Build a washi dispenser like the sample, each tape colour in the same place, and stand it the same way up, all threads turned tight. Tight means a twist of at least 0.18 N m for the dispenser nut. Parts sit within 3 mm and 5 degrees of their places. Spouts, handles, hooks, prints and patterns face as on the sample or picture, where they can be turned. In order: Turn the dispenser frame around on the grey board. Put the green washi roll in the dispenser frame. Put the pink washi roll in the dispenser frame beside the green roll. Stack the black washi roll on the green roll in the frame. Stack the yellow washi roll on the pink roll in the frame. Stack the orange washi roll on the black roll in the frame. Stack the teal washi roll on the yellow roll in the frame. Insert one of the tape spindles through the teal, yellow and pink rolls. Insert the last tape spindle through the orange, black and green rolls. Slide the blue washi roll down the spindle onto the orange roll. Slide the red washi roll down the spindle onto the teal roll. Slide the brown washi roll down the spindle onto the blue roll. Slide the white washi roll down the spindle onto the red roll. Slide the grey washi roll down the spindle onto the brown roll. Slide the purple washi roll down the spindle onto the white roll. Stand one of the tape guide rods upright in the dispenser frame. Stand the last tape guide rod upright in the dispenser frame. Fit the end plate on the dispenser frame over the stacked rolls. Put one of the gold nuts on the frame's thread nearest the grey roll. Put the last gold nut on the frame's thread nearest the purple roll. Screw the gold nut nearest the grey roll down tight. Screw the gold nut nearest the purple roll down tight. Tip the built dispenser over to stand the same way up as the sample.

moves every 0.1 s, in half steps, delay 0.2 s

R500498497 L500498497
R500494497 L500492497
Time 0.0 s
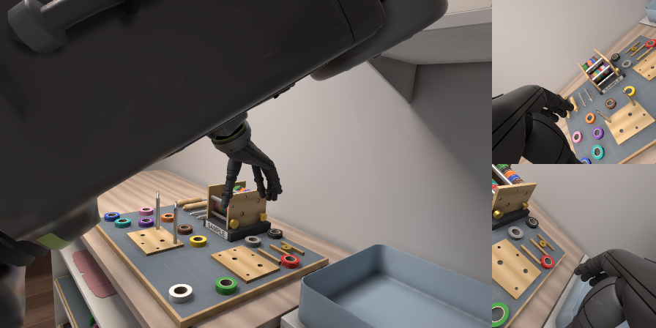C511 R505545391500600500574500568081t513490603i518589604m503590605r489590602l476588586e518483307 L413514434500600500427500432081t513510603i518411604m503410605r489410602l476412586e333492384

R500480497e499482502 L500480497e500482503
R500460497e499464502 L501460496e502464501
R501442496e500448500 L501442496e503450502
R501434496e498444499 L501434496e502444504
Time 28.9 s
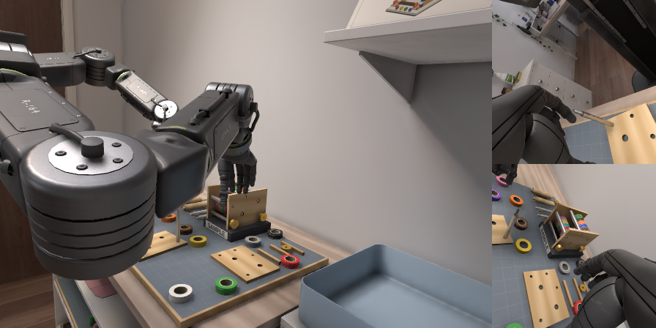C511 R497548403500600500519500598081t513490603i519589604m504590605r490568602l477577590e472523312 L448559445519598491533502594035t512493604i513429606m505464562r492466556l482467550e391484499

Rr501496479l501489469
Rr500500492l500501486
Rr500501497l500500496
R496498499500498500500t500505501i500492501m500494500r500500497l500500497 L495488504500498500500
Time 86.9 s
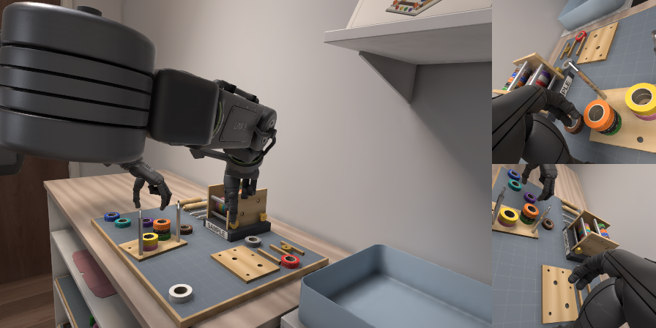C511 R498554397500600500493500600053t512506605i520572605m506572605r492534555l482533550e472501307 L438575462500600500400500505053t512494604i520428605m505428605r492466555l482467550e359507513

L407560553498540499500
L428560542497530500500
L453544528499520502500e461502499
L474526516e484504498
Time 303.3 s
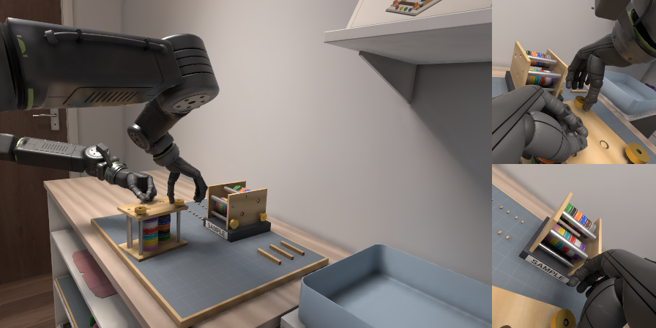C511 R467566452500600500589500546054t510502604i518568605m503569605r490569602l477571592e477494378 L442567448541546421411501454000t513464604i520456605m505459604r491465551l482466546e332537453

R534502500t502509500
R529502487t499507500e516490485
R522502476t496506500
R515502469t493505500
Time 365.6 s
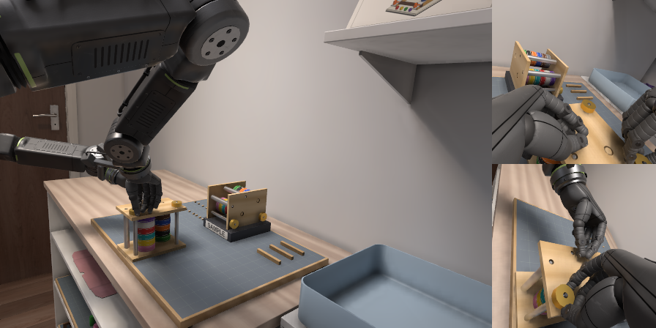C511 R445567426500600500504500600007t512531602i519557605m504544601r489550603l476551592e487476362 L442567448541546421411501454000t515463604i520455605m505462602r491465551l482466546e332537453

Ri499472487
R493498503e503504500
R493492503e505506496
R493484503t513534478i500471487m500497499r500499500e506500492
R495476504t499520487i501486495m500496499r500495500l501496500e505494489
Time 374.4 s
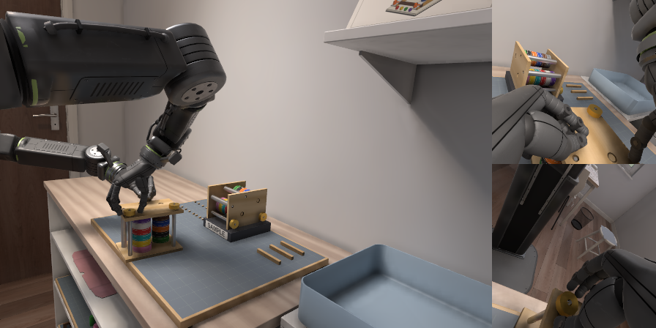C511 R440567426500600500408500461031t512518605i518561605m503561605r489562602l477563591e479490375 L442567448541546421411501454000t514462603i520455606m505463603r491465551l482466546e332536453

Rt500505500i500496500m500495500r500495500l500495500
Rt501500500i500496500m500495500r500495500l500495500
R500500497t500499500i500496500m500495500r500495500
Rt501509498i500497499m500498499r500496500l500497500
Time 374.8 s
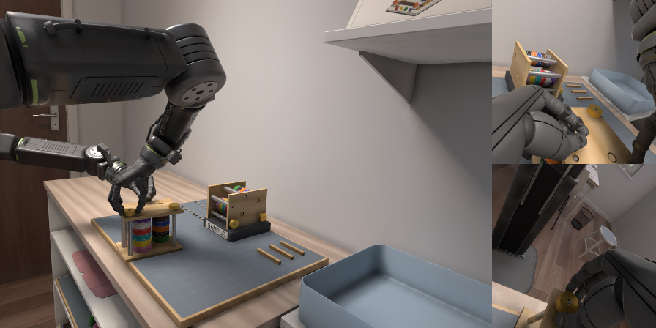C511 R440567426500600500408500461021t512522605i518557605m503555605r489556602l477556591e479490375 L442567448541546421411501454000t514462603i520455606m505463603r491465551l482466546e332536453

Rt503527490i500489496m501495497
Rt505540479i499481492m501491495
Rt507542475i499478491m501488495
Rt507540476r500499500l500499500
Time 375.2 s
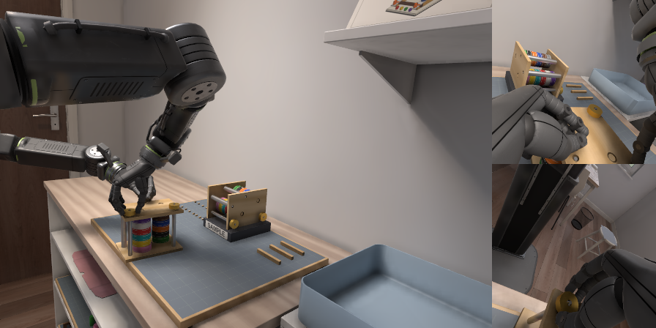C511 R440567426500600500408500461017t512524604i518555605m503554605r489551602l477553591e479490375 L442567448541546421411501454000t514462603i520455606m505463603r491465551l482466546e332536453

R499500494500514500500i499477490m500487494
R499500494500528500500e525510476
R499500494500542500500t508539477e535520469
R501500498502548501500
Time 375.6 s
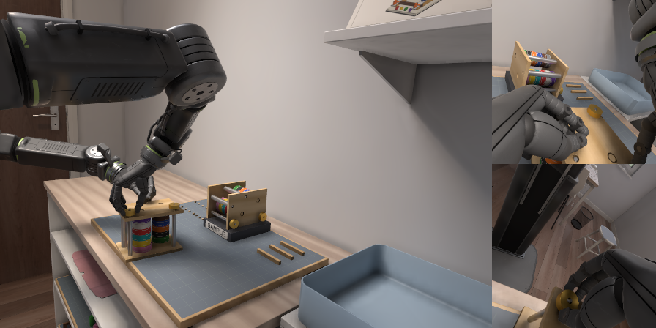C511 R440567426500600500407500464016t510526603i515556605m503554605r489550602l477552591e481490374 L442567448541546421411501454000t514462603i520455606m505463603r491465551l482466546e332536453

R501500498502550501500
R500500500502550501500
R500500500500538500500t515539477m502484493
hold
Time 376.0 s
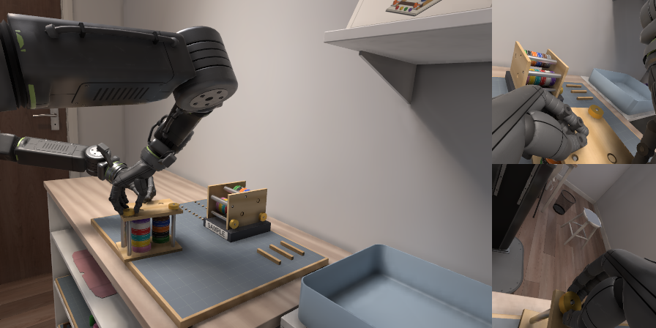C511 R439567426500600500401500488016t505527603i515556605m502556605r489550602l477551591e486491368 L442567448541546421411501454000t514462603i520455606m505463603r491465551l482466546e332536453

hold
Rt518538477
hold
Rt519539477
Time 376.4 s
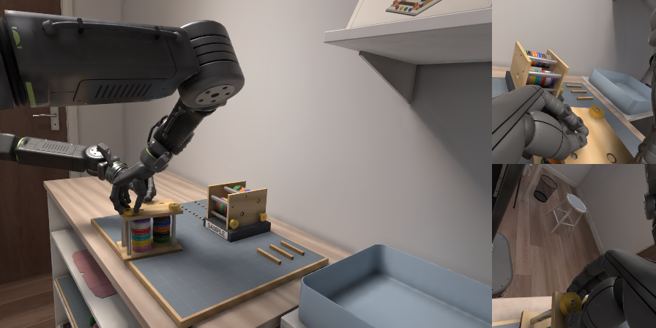C511 R439567426500600500400500500016t503527603i515555604m502556605r489550602l477551591e487491367 L442567448541546421411501454000t514462603i520455606m505462603r491465551l482466546e332536453

hold
R503500500500508500500t520539476 Lt499498499
R503500502500518500500
R503500502500526500500
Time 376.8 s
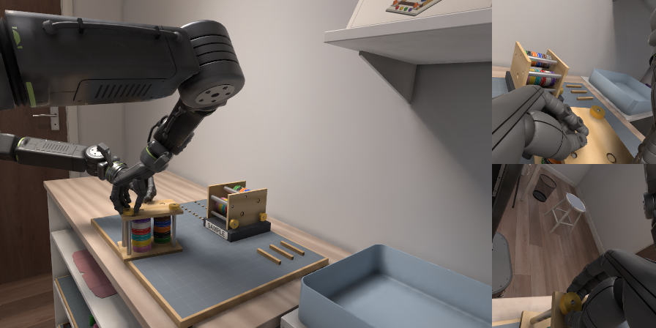C511 R439567426500600500400500500016t504527603i515555604m502556605r489550602l477551591e487491367 L442567448541546421411501454000t514462603i520455606m505461604r491465551l482466546e332536453

R503500502501528498500
R505500504501524498500t508536478 Lm500500501
Rt495512493i502487495m501492498r500497500l500497500 Lm500499501
Rt493503501r500496500l500496500
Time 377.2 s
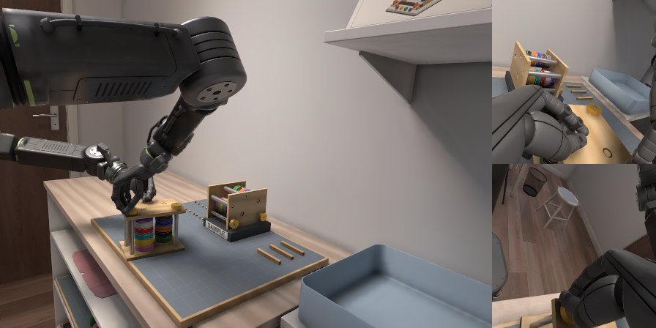C511 R439567426500600500401500512000t524555589i515542600m503545601r489550602l477551591e488489365 L442567448541546421411501454000t514462603i520455606m505461604r491465551l482466546e332537453

Rt494504500
Rt494506497i501489495m501494498r500496500l500496500
Rt494507496
Rt494507495i501488494m500494497 Li499502499
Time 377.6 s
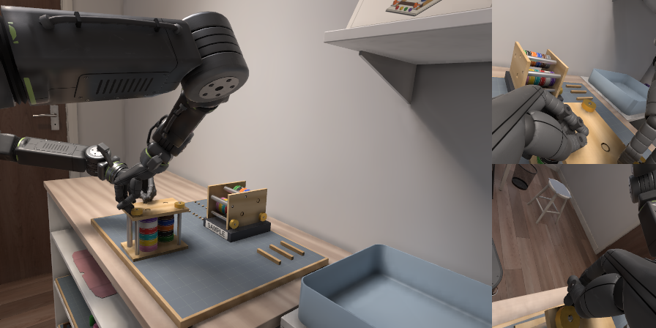C511 R439567426500600500401500517000t524557590i515540600m503542602r489546602l476548591e488489365 L442567448541546421411501454000t514462603i520455606m505461604r491465551l482466546e332537453

R500500497t493508495i500488494m500494497r500498500l501499500 L501500498500500500500
Rt494507495i499488493
Rl500499500
Rt494507495i498489493m500495498
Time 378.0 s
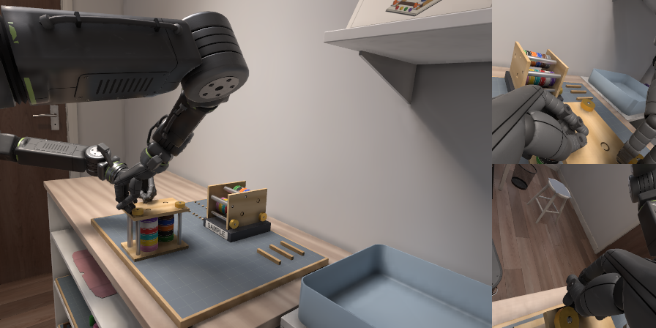C511 R439567426500600500401500517000t526558591i516540601m504540601r489543602l477545591e488489365 L442567448541546421411501454000t514462603i520455606m505461604r491465551l482466546e332537453

Rt494506495i496490493
Rt492501500i497495496m499498499
R501496498t490496505i494500499m499501501
R501492498t490489509i495505501m499503502
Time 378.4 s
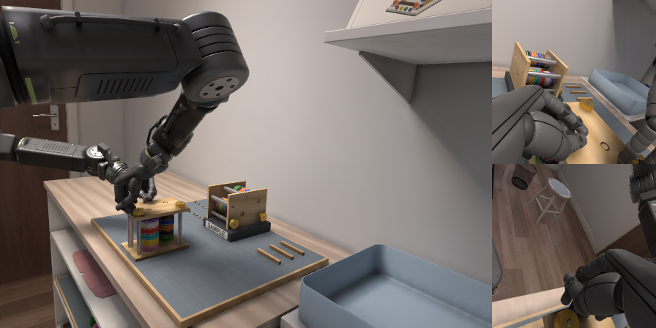C511 R439567426500600500401500517000t531556591i519538599m505537601r489542602l476544591e488488365 L442567448541545421411501454000t514462603i520455606m505462604r491465551l482466546e332537453

R501484498t493482512i498508503m500505503
R500476497t493476513i498511504m500506503
R500474497i498509503
R500476497t494485507i498514503m500500501
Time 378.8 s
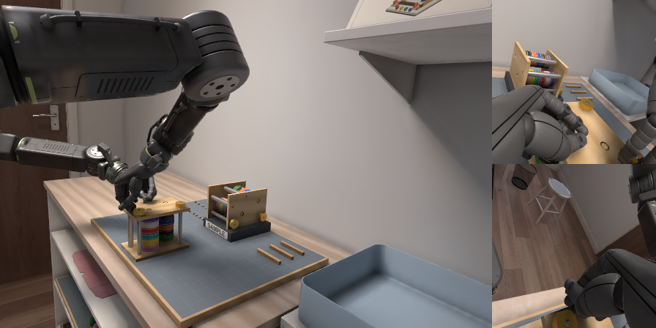C511 R440566427500600500401500517000t524549598i515542600m504542604r489542602l476544591e488487365 L442567448541545421411501454000t514462603i520455606m505462604r491465551l482466546e332537453

R500482497t495494503i499508501m500496500
Rt497501501i499507501
Ri500506500
Rt498503499
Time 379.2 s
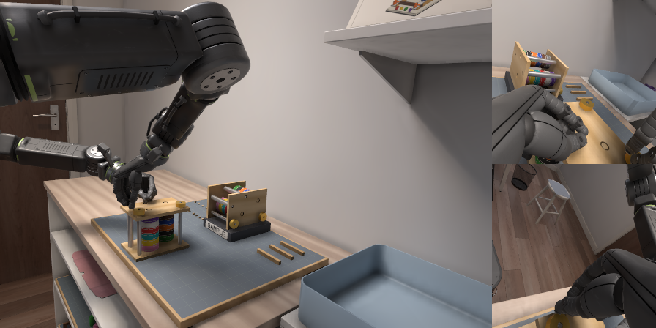C511 R439562426500600500401500517004t517532607i513553603m503544606r489542602l476544591e488485364 L442567448541546421411501454000t514462603i520455606m505462604r491465551l482466546e332537453

Rt498502499i500505500
Rt499509497i500505500m500498499r500504500l500504500 Li499503499
Rt501516493i501498500m500496498
Rt500507496i501498500m500502499r500507500l500507501
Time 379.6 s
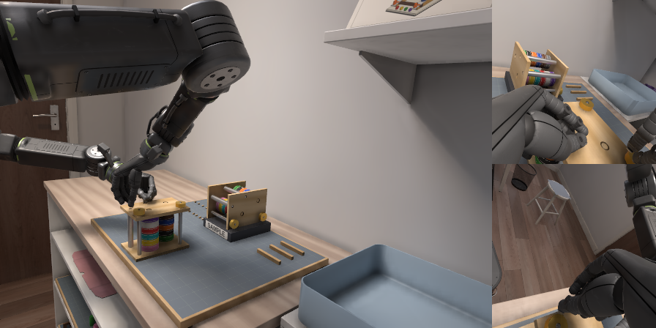C511 R439562426500600500401500517002t515536605i513559603m503541605r489543602l476544591e488485364 L442567448541546421411501454000t514462603i520455606m505462604r491465551l482466546e332537453

Rt499486501i502500501m500513501r500511500l500510501
Rt498471504i501504502m500520502l500512500
Rt498474503i502503501m500516501r500511500l500508500
Rm500510500l500507499
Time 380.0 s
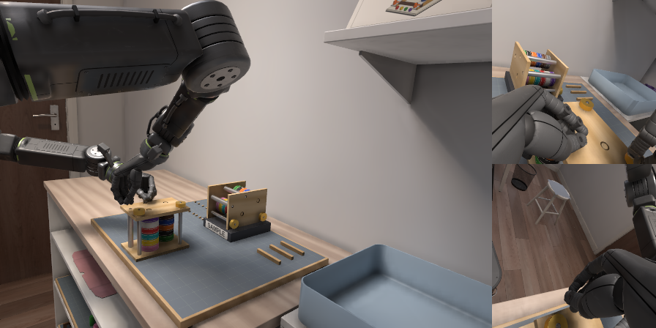C511 R439562426500600500401500517003t515538603i515560604m503547605r489552602l476554592e488485364 L442567448541546421411501454000t514462603i520455606m505462604r491465551l482466546e332537453

Rt499494500i501500500
hold
Ri501499501
hold
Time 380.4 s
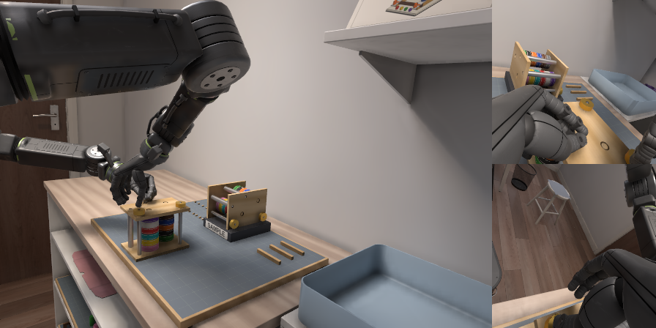C511 R439562426500600500401500517031t513517605i517562605m503561605r489561602l476563591e488485364 L442567448541546421411501454000t514462603i520455606m505462604r491465551l482466546e332537453

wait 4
Rt500497500i500503500m500503500r500503500l501503500 L500496497t499500500i500502499m500497501
L500494497t499507501i500496500m501491502r500500502l500500501
Rt500498500e512534494 Lt498515501i501490500m501484502r500500503
Re523560482 Lt498517501i501489500m501483502l500500501
Re528584476 Li500492500m500489500l500500501
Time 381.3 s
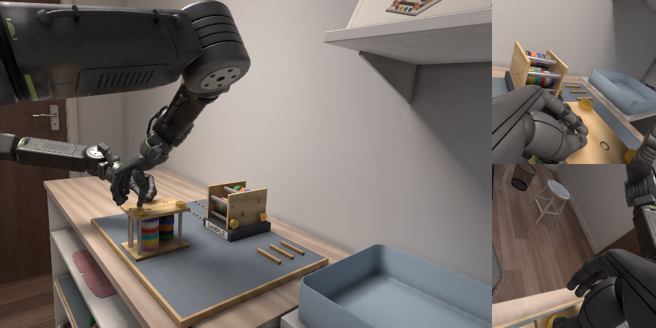C511 R439562427500600500401500517036t513515605i517563605m503564605r489564602l477566591e488486364 L442566448541546421411501454000t514465604i520453605m505457605r491465552l482466546e332536453

Re524598478 Lt500505500r500500502l500500501e504506501
Re518606476 Ll500500501
Re509612477 Ll500500501
Re499614482 L500498497r500501501l500500501
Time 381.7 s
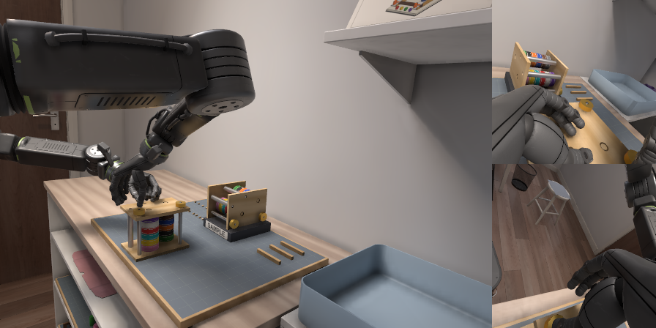C511 R439562426500600500401500516037t513515605i517564605m503564605r489564602l477566591e492500360 L442566448541546421411501454023t513479604i520443605m505443605r491465554l482466548e332537453

R502498497e491606486
R502488497e490574490 L501490498t500499500
R502474497 L502482501500500497500l500501501
R505458496500504500500 L503478502
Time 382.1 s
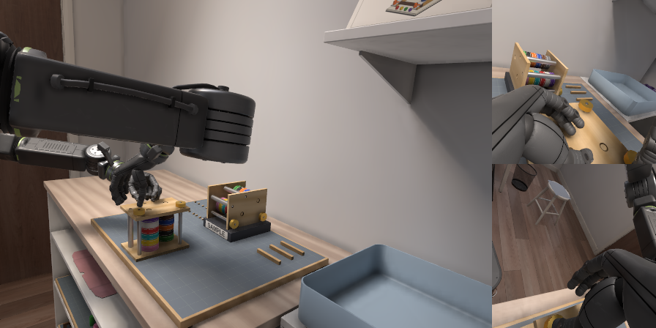C511 R439562426500600500401500517037t513515605i517564605m503564605r489564602l477566591e492516357 L442566448541546421411501454024t513479604i520443606m505443605r491466556l482466549e332536453

R511452491500508500500 L500480503
R527460483500520500500 L494484508498500499500l501500501
R547476472500530500500 L487490515
R565490465500540500500 L476494527
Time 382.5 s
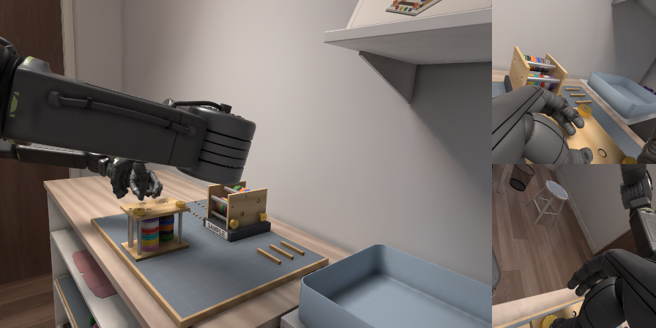C511 R441556426500600500402500519037t513515605i517564605m503564605r489564602l477566591e493515355 L443563449542545421411502454023t513478604i520443606m505443605r491466556l482467550e332535453

R573496461500546500500 L470496535
R577498459500550500500 L468494534497496498500
R579498459500552500500 L470490530492492494500
R581500457500552500500 L466482530484486488500
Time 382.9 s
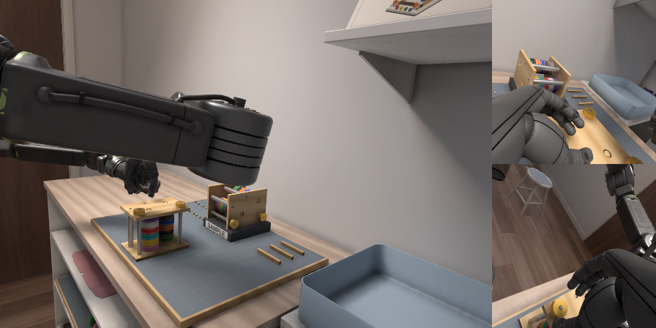C511 R450554421500600500408500540037t513515605i517564605m503564605r489564602l477566591e499514343 L439562453542544421411502454023t513478604i520443606m505443605r492466556l482467550e329535453

R581500457500552500500 L458472534476480482500
R579500456500552500500 L451464541469474478500
R578498458500552500500 L445462544466472475500
R578498458500552500500 L443462545466470475500e453532459
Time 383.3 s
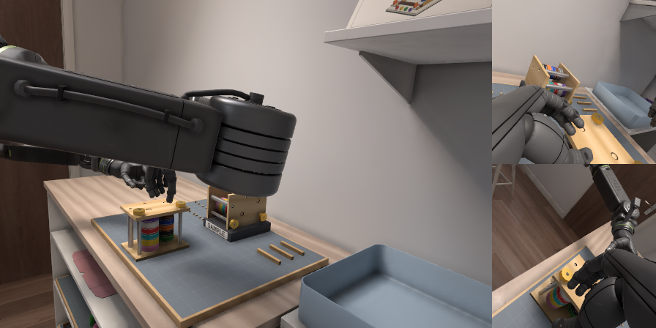C511 R463554415500600500423500564037t513515605i517564605m503564605r489564602l477566591e503512328 L434559459551534421415503447023t513478604i520443606m505443605r492466556l482467550e323537450

R579500459500552500500 L447464543466472478500e460540453
R579500459500550500500 L455470534471476482500e472540457
R581500457500550500500 L468478524479484485500e482530467
R581498457500552500500 L481486513487490491500e492520480
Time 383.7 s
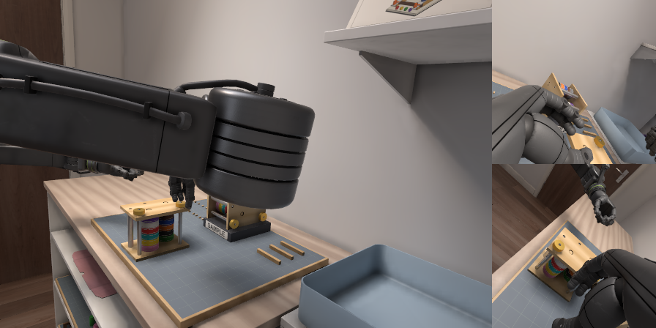C511 R476554408500600500445500584037t513515605i517564605m503564605r489564602l477566591e504511315 L426552466566513426425502434023t513478604i520443606m505443605r492466556l482467550e316541444

R575498461500550500500
R553496474500536497500e488540462
R540498479500528497500e475600480 L498498499
R532500484498520499500e466630495
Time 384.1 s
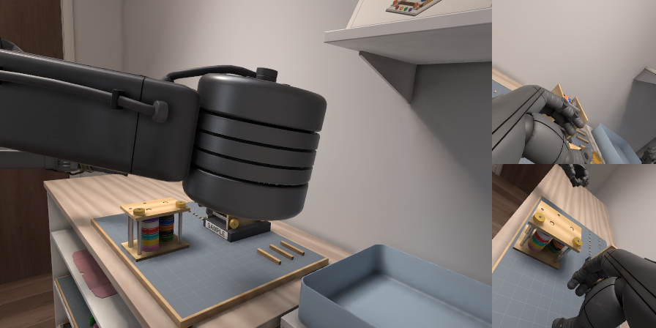C511 R488554402499600500470499595037t513515605i517564605m503564605r489564602l477566591e503510306 L423550469570504429429500430023t513478604i520443606m505443605r492466556l482467550e315544441

R534502480500520500500e460628501
R532502479500520500500e460606503
R527502480500518500500e463586507
R525500483500518500500e467570511
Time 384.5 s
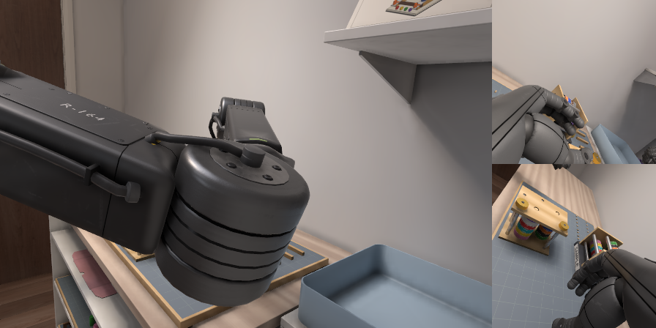C511 R493554400500600500481500598037t513515605i517564605m503564605r489564602l477566591e497529305 L423550469570503429429500430023t513478604i520443606m505443605r492466556l482467550e315544441

R523500485500516500500e471558513
R518500489498512499500e479542512
R510500493498508499500
R504500495
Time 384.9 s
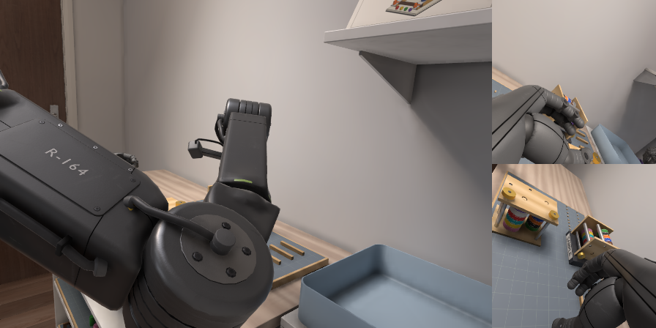C511 R498554397500600501491499600037t513515605i517564605m503564605r489564602l477566591e492539306 L423550469570503429429500430023t513478604i520443606m505443605r492466556l482467550e315544441

hold
hold
hold
hold
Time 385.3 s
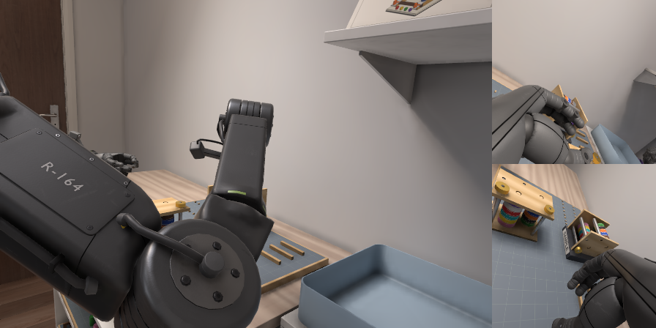C511 R499554397500600500493500600037t513515605i517564605m503564605r489564602l477566591e492540306 L423550469570503429429500430023t513478604i520443606m505443605r492466556l482467550e315544441

hold
R498498499
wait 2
L500498497
L502494494501502498500e510516493
L506492492502504497500e524540478
L503494492501502498500e533562462
L498502499499498502500e535566456
L495504504e527550463
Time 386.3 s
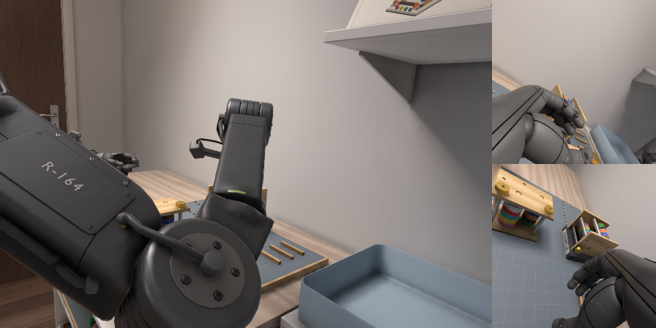C511 R499554397500600500493500600037t513515605i517564605m503564605r489564602l477566591e492540307 L423549468569503428428501431023t513478604i520443606m505443605r492466556l482467550e317548438

L495504504e518530479
hold
hold
hold
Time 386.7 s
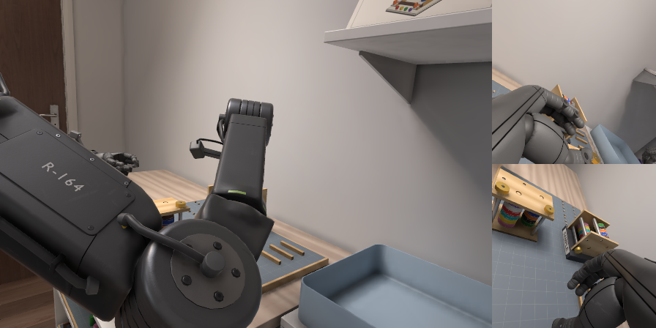C511 R499554397500600500493500600037t513515605i517564605m503564605r489564602l477566591e492540307 L423550468570503429429500430023t513478604i520443606m505443605r492466556l482467550e320555434

hold
L505508489
L516520477
L535540459502500501500
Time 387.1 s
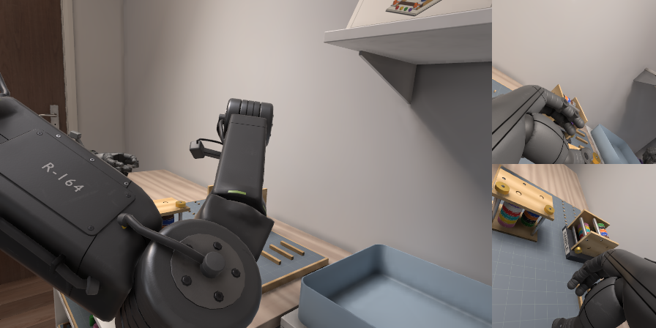C511 R499554397500600500493500600037t513515605i517564605m503564605r489564602l477566591e492540307 L423550468570503429429500430023t513478604i520443606m505443605r492466556l482467550e320555433

L550558442
L556576437503500502500
L551588440
L535592459
